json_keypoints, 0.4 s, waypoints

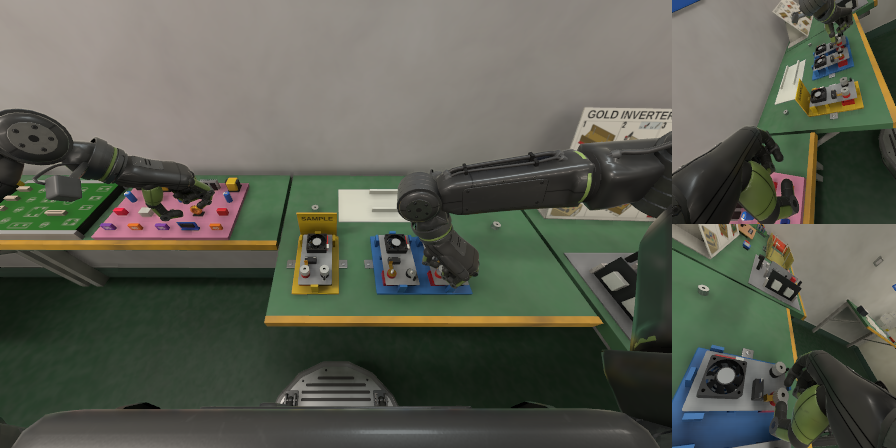R 335 -235 48, 1 0 -100, -44 -90 0, 11, tips 18 28 107, 18 66 108, 7 43 74, -10 40 66, -21 39 60. L 421 304 148, 0 0 -100, -57 82 0, 15, tips 17 -26 106, 17 -68 108, 6 -44 74, -10 -40 66, -21 -39 60. Base. Head 0 50. Camera 98 1 495, 64 0 -77, 0 -100 0
{"right": {"points": [334.7, -234.4, 168.5, 342.3, -220.8, 48.4, 328.5, -249.0, 48.5], "thumb": [17.6, 28.1, 106.7], "index": [17.8, 66.0, 107.5], "middle": [6.5, 43.1, 73.8], "ring": [-10.0, 40.0, 65.8], "little": [-21.5, 38.8, 59.6]}, "left": {"points": [421.0, 303.9, 268.3, 410.8, 317.9, 148.3, 430.5, 289.5, 148.3], "thumb": [17.1, -26.1, 106.2], "index": [17.3, -67.9, 107.6], "middle": [6.4, -43.5, 73.7], "ring": [-9.8, -40.4, 66.3], "little": [-21.3, -39.2, 59.7]}, "base": [0.0, 0.0, 0.000], "head": [-0.002, 0.872]}

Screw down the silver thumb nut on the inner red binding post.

{"right": {"points": [333.3, -234.5, 167.1, 341.0, -220.9, 47.1, 326.9, -249.3, 47.1], "thumb": [17.5, 27.2, 106.6], "index": [17.8, 66.1, 107.5], "middle": [6.6, 43.1, 73.9], "ring": [-10.1, 40.1, 65.8], "little": [-20.9, 38.9, 59.1]}, "left": {"points": [421.2, 303.6, 268.3, 410.7, 317.8, 148.3, 430.8, 289.0, 148.3], "thumb": [17.0, -26.0, 106.2], "index": [17.0, -68.2, 108.1], "middle": [6.4, -43.6, 73.6], "ring": [-9.8, -40.5, 66.3], "little": [-20.8, -39.0, 59.2]}, "base": [0.0, -0.1, 0.000]}
